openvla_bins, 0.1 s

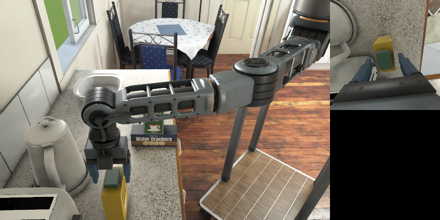R -141 176 651, -2 81 59, 100 -1 4, 73. Camera 694, 1 -81 -59

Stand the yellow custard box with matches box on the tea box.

128 128 128 128 128 128 223
